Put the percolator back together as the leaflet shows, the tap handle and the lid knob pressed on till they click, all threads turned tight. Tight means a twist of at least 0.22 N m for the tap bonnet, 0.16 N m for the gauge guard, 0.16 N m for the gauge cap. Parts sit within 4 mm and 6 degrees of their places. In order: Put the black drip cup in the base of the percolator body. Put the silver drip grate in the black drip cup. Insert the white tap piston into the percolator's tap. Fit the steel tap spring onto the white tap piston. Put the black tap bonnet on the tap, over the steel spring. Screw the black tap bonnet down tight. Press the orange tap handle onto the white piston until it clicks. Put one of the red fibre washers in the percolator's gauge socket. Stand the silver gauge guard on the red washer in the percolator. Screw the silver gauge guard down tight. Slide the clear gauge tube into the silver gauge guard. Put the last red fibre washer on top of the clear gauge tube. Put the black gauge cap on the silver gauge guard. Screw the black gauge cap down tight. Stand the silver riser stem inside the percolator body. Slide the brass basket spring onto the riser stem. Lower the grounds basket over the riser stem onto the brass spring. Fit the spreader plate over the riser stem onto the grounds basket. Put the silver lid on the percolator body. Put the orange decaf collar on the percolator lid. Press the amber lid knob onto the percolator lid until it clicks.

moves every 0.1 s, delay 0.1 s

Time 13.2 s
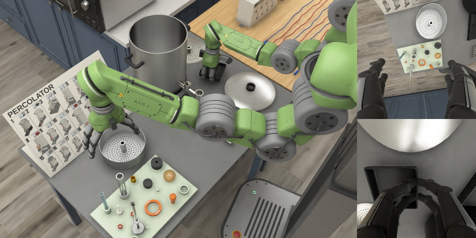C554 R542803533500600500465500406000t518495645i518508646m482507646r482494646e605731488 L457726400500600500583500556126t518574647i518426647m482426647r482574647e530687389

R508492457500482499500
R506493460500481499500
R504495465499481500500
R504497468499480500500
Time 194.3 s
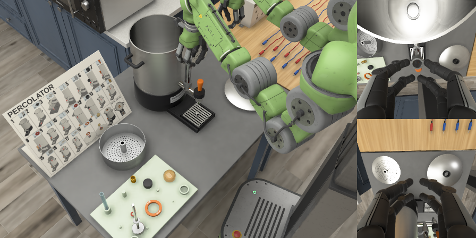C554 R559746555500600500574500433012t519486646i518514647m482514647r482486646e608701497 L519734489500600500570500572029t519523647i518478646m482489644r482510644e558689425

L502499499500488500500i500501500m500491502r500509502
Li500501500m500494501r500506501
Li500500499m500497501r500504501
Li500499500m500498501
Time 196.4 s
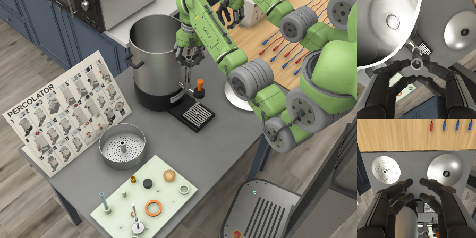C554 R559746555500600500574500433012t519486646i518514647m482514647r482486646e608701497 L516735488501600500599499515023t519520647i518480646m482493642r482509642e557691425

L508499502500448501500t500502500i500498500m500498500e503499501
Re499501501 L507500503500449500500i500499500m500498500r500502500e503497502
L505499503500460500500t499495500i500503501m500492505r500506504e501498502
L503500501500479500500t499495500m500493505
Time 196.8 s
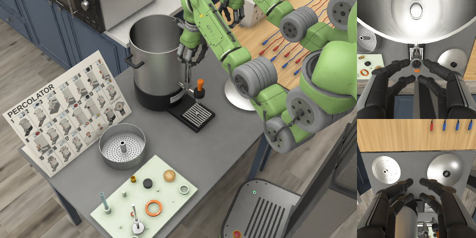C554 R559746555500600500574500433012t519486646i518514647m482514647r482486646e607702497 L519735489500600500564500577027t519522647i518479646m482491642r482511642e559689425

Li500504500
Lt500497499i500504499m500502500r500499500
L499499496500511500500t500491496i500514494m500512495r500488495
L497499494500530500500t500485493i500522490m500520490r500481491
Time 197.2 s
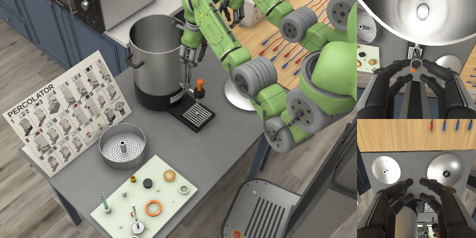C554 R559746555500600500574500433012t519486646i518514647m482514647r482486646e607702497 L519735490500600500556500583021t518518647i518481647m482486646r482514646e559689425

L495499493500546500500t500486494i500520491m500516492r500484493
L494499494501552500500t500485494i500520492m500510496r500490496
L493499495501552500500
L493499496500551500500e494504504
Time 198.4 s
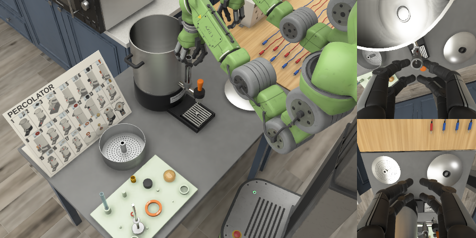C554 R559746555500600500574500433012t519486646i518514647m482514647r482486646e607702497 L518735488500600500587500549026t518521647i518479646m482491643r482509643e558689425

L505500503500459500500t500495500i500504500m500493504r500507504e501497502
L503499501500479500500t500496501r500506504e500499502
Lt500496501i500504501m500495503
Lt500498499i500505499m500504499r500497499
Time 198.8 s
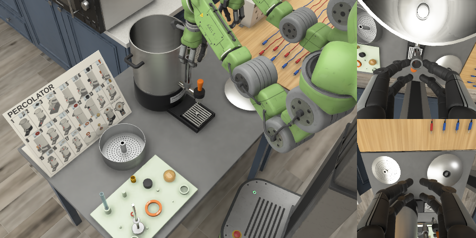C554 R559746555500600500574500433012t519486646i518514647m482514647r482486646e607702497 L519735490500600500555500583022t518519647i518480647m482485646r482515646e559689425

L499500496500511500500t500492496i500515494m500514494r500486494
L497500494500531500500t500488494i500519491m500519492r500482492
L495500494500546500500t500489496i500516493m500512495r500488495
L494499494500551500500t500488495i500517493m500509496r500492496
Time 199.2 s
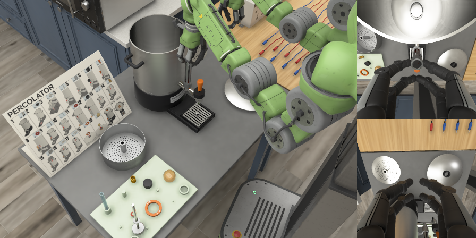C554 R559746555500600500574500433012t519486646i518514647m482514647r482486646e607702497 L518735489500600500576500565019t518518646i518483646m482494643r482506643e559690425

L493499495500552500500t500487494i500518492m500510495r500490495
L493499497501552500500
L494499498501541500500t500494498i500510497m500505498r500495498
L498499498500521500500t500500501i500500501m500500501r500500501
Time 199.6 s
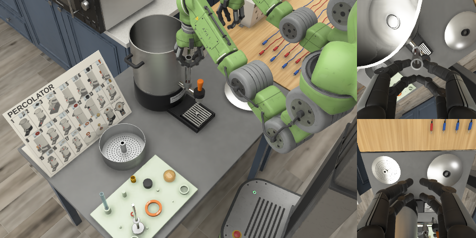C554 R559746555500600500574500433012t519486646i518514647m482514647r482486646e607702497 L515735488500600500600500499019t518518646i518483646m482494643r482506642e557693425

L502499498500495500500t500501500i500499500m500499500r500501500
L506499499500470500500t500501500i500499500m500498500r500502500
L508499499500454500500t500502499i500498499m500498499r500502499
L508499500500448500500t500503500i500498500m500497500r500503500
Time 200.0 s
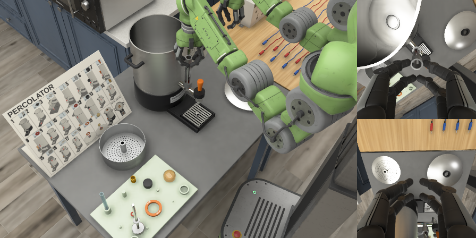C554 R559746555500600500574500433012t519486646i518514647m482514647r482486646e607702497 L516735488500600500599500515023t518520646i518481646m482492643r482508643e557692425

L508499502500448500500i500498500e503494501
L507499504500448500500t500501500m500495501r500505501e502497503
L505500503500459500500t500499500m500491502r500509502e501499503
L502499501500479500500t500499500m500490502r500509502
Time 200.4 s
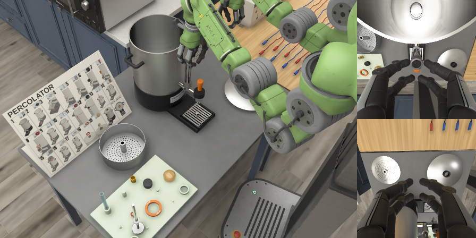C554 R559746555500600500574500433012t519486646i518514647m482514647r482486646e607703497 L519735489500600500564500577028t518522646i518479646m482488644r482512643e559689425

L501500498500494500500m500492502r500508502
Lt500500501m500495502r500505502
hold
Lt500496501i500504501m500503501r500497501
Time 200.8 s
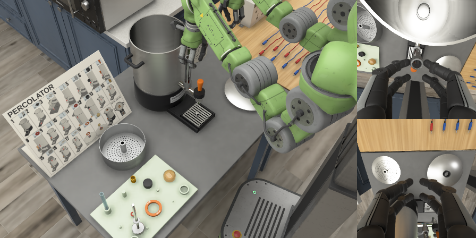C554 R559746555500600500574500433012t519486646i518514647m482514647r482486646e607702497 L519735490500600500555500584027t518522647i518479646m482479646r482521646e559689425

Lt500495500i500504500m500505500
Li500505500r500495500
L501499498500501500500t500495498i500506498m500506498r500494498
L500499496500512500500t500489495i500515494m500514494r500486494
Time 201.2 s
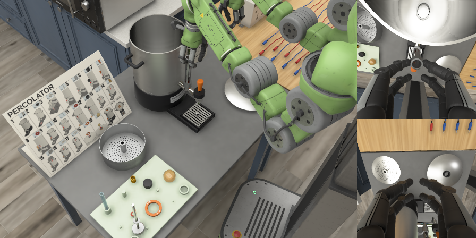C554 R559746555500600500574500433012t519486646i518514647m482514647r482486646e607702497 L519735490500600500555500583022t518519647i518481647m482483647r482517647e559689425

L497499494500531500500t500484493i500521490m500519491r500482491
L495499493500545500500t500486494i500520491m500513494r500487494
L494499494501551500500t500484494i500521492m500509497r500491497
L493499495501552500500m500508497r500492497
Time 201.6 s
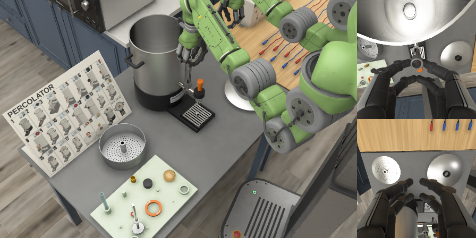C554 R559746555500600500574500433012t519486646i518514647m482514647r482486646e607702497 L518735488500600500586500551019t518517646i518483646m482494642r482506642e558690425

L493498497500552500500t500485494i500520492
Re499501501 L494499498500541501500t500492497i500511496m500504498r500496498e495500503
L497499499500521500500t499500500i500501500m500500499r500500499
L502499498500495500500t499501500i500499500m500499500r500501500
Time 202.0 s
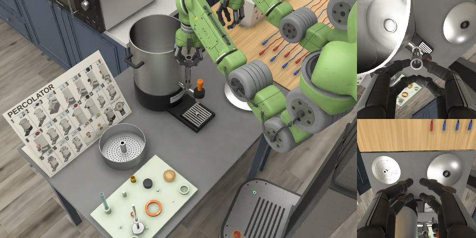C554 R559746555500600500574500433012t519486646i518514647m482514647r482486646e607702497 L515735488500600500599500490020t519518647i518482646m482494642r482507642e557693425

L506499498500470500500t500501500m500498500r500502500
L508499499500454500500t500502499i500498499m500498500r500502500
L508499500500448500500t500502499i500498499m500497500r500503500e504496499
L508499502500448500500t500503500e503499501
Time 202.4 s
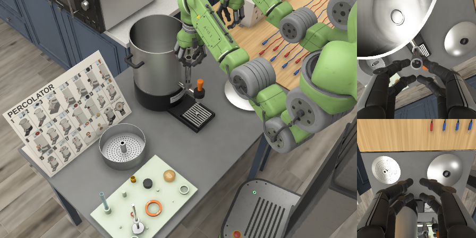C554 R559746555500600500574500433012t519486646i518514647m482514647r482486646e607703497 L517735488501600500594500533024t519520646i518480646m482492642r482509642e558689425

L507500504500448500500t500501500i500499500m500492502r500507502e502501502
L505499504500459500500t500496500i500503500m500493504r500506504e501499503
L503500500500479500500i500503501e500501501
Lt500496500i500503500
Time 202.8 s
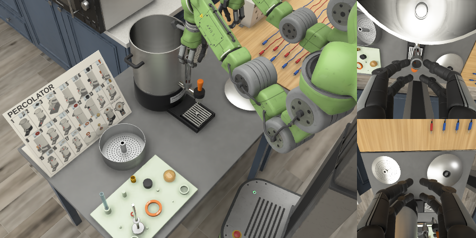C554 R559746555500600500574500433012t519486646i518514647m482514647r482486646e607703497 L519735490501600500556500583024t518520646i518480646m482485645r482515645e559689425

Lt500501500i500499500m500499501r500502501
L499499497500512500500t500494498i500509497m500508497r500492497
L497499495500531500500t500487495i500518493m500517493r500483493
L495500494500546500500t500482493i500524490m500522489r500477489
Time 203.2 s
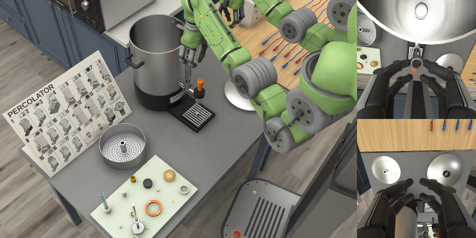C554 R559746555500600500574500433012t519486646i518514647m482514647r482486646e607703497 L519735489500600500564500577021t519518646i518482646m482487645r482513645e559689425

L494500494501552500500t500484493i500522490m500516492r500484492
L493499495501552500500t499483493i500523490m500513494r500487494
L493499496500552500500i500522491m500512495r500488495e495503503
L495500497500541501500t499492497i500512496m500506497r500494497e496500503
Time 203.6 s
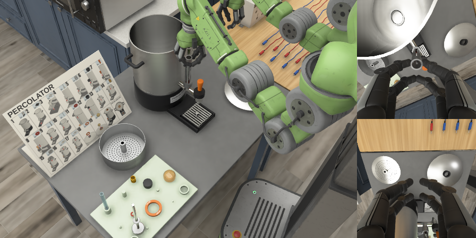C554 R559746555500600500574500433012t519486646i518514647m482514647r482486646e607703497 L516735488501600501599499516018t520517646i518483646m482494642r482505642e557693425

L498499496500522501500t500501500i500500501m500500499r500500499e498499502
L502499497500496500500i500499500m500499500r500501500
L505500497500470500500t500502500i500499500m500499500r500501500
L508500499500454500500t500502500i500499499m500498500r500502500
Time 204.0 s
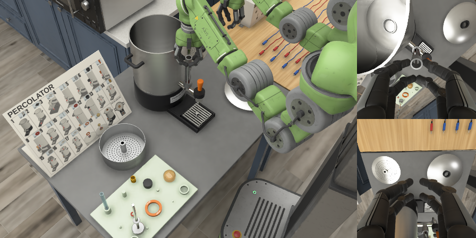C554 R559746555500600500574500433012t519486646i518514647m482514647r482486646e607703497 L516735488500600500600500498023t520519646i518480647m482493642r482507642e557692425

L508499501500448500500t500503500i500498500m500497500r500502500e504494500
L508499503500448500500i500498500m500498500r500502500e502496502
L507499504500448500500i500499500m500497501r500504501e502498503
L505499503500459500500t499496500i500504500m500493504r500507504e501499503
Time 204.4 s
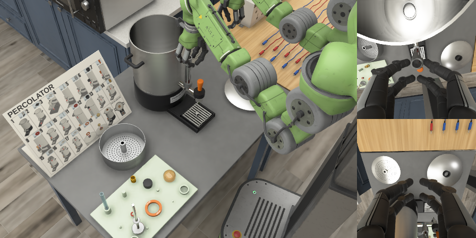C554 R559746555500600500574500433012t519486646i518514647m482514647r482486646e607703497 L519735489500600500576500565027t520522646i518479646m482490642r482509642e559689425

L503500500500478500500
Lt499496501
Lt500498499i500504499m500503499r500498499
L499499497500512500500t500491496i500513495m500513495r500487495
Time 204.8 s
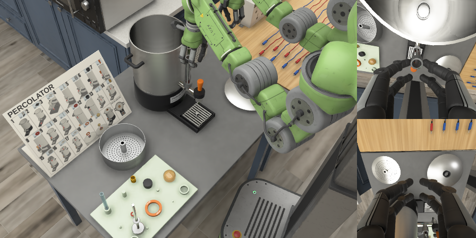C554 R559746555500600500574500433012t519486646i518514647m482514647r482486646e607703497 L519735490500600500555500584022t519519647i518481647m482484646r482515646e559689425

L497499495500531500500t500485493i500522490m500521490r500479490
L495499494501546500500t500484493i500523490m500519491r500481491
L494499494501552500500t499483494i500524490
L493499495500552500500t499484494
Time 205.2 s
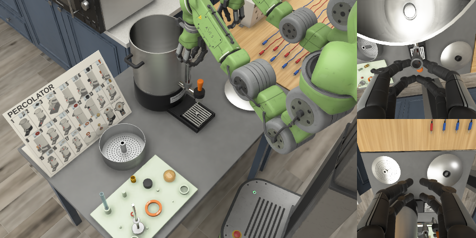C554 R559746555500600500574500433012t519486646i518514647m482514647r482486646e607703497 L518735488500600500586500551019t519518646i518483645m482494642r482505642e558691425

L493499497500552500500e494503504
L494499497500542500500t499492497i500512496m500507497r500493497e495501503
L498499496500522500500t500500499i500500499m500501500r500499500e498500502
L502499497500495500500t500501500i500499500m500499500r500501500e500498501
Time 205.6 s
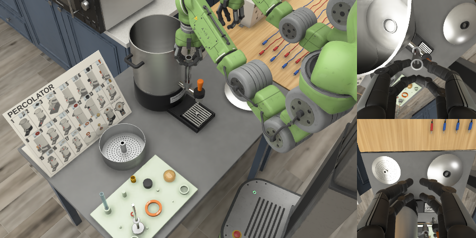C554 R559746555500600500574500433012t519486646i518514647m482514647r482486646e607703497 L515735488501600500599499490019t519518646i518483646m482494642r482506642e556693425

L506499498500470500500t500502500i500499500m500499500r500501500
L508499500500454500500t500502500i500499500m500498500r500502500
L508500501500449500500t500502500i500498500m500498500r500502500e505493499
Re499501501 L508500502500448500500e503496501
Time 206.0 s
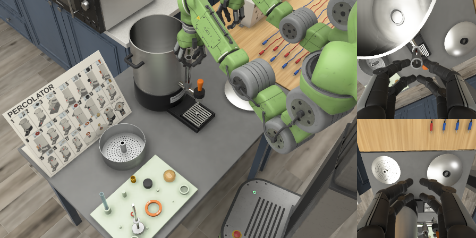C554 R559746555500600500574500433012t519486646i518514647m482514647r482486646e607703497 L517735488501600500594499533025t519521646i518480646m482492643r482508643e558690425

Re499502501 L507500503500448500500m500496501r500504501e503497502
L505499503500459500500m500491502r500509502e501499503
L503499501500478500500t499500500m500490503r500510503
L501499499m500491502r500509502
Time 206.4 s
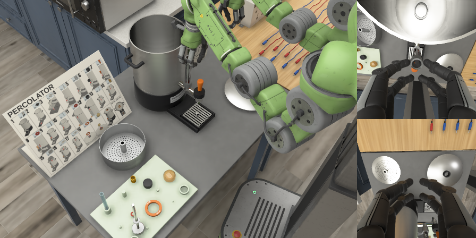C554 R559746555500600500574500433012t519486646i518514647m482514647r482486646e607703497 L519735490500600500557500582027t519521646i518479646m482486644r482514644e559689425

Li500499501m500494502r500506502
Lt500501500
Lt500496500i500504500m500503501r500497501
Li500505500
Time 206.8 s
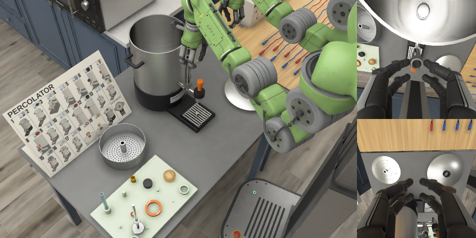C554 R559746555500600500574500433012t519486646i518514647m482514647r482486646e607703497 L519735490500600500555500583028t519522646i518478647m482479646r482521647e559689425

Lt500496500i500505500m500505500r500495500
Lt500501500i500501500m500505500r500494500
Lm500505500r500495500
Lm500505500r500495500
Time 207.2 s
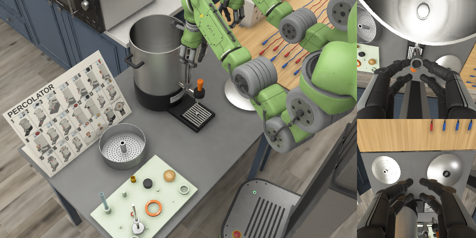C554 R559746555500600500574500433012t519486646i518514647m482514647r482486646e607703497 L519735490500600500555500583023t519520647i518481647m482485647r482515647e559689425

Lm500505500r500494500
Lm500505500r500494500
Lm500505500r500494500
Lm500506500r500495500
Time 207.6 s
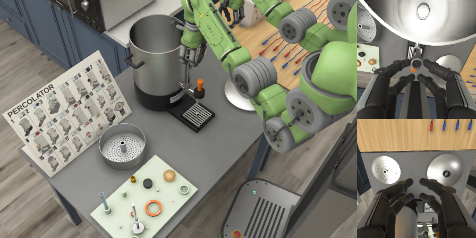C554 R559746555500600500574500433012t519486646i518514647m482514647r482486646e607703498 L519735490500600500555500583024t519520647i518481647m482490647r482509647e559689425

Lt500496499i500507498m500506497r500494497
Lt500485495i500522491m500519489r500480489
Lt500476489i500534482m500531479r500469478
Lt500474487i500537478m500533476r500466475
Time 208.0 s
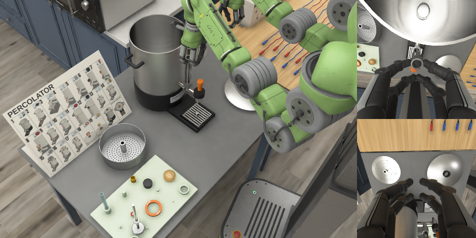C554 R559746555500600500574500433012t519486646i518514647m482514647r482486646e607703498 L519735490501600500555500583019t519518646i518483646m482495645r482505646e559689425

L500499498500504501500t500474487i500537479m500534477r500466476
L500499497500512501500
L499499496500515500500
L499499497501512500500
L500499498501508500500
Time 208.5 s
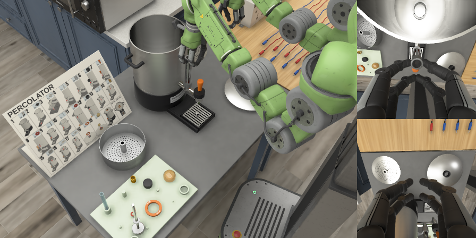C554 R559746555500600500574500433012t519486646i518514647m482514647r482486646e607703498 L519735489500600500565500576018t520517646i518483646m482495645r482504645e559690425

L500499497500507500500
L501499497500507500500
L501499497500507500500
L501499496500510500500
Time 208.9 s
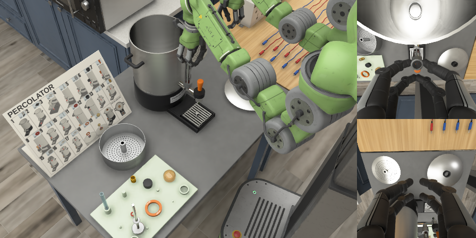C554 R559746555500600500574500433012t519486646i518514647m482514647r482486646e607703497 L518735489500600500573500569017t520517646i518484646m482495645r482504645e559690425

L500499496500515500500
L500499496500516500500
L500499497500512500500
L500499498500509500500
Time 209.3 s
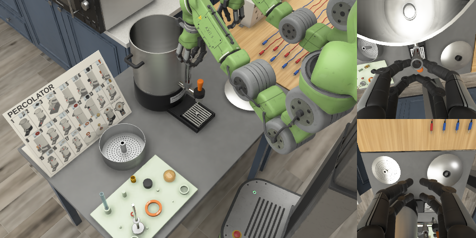C554 R559746555500600500574500433012t519486646i518514647m482514647r482486646e607703497 L518735488500600500583500555018t520517646i518484646m482495645r482504645e558691425

L500499498500507500500
L500499498500507500500
L501499499500498500500t498475487i501537479
Li501537479
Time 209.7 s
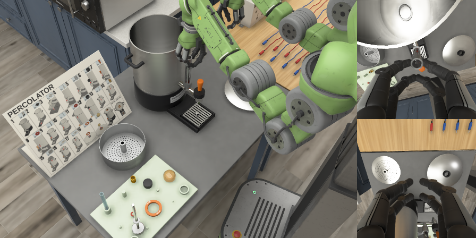C554 R559746555500600500574500433012t519486646i518514647m482514647r482486646e607703497 L518735488500600500589500546018t520517646i518484646m482495645r482504645e558692425

Li502537479
Li502537479
Li502537479
L501499498500503500500i502537479
L500499498500507500500i502537479
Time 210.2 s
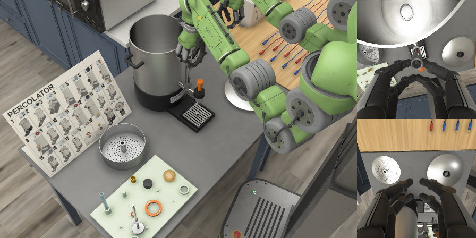C554 R559746555500600500574500433012t519486646i518514647m482514647r482486646e607703497 L518735488500600500586500550018t519517646i518484646m482495645r482504645e558691425

L499499498500510500500i502537479
L499499497501512500500i502537479
L499499497501512500500i502537479
L499499498500512500500i502537479
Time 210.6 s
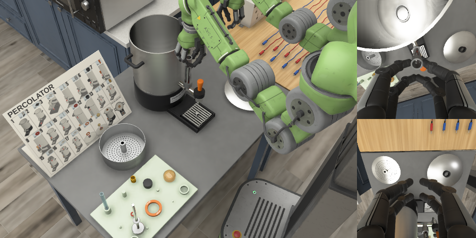C554 R559746555500600500574500433012t519486646i518514647m482514647r482486646e607703497 L517735488500600500592500538018t519517646i518484646m482495645r482504645e558692425

L499499498500511500500i502537479
Li502537479
Li502537479
Li502537479
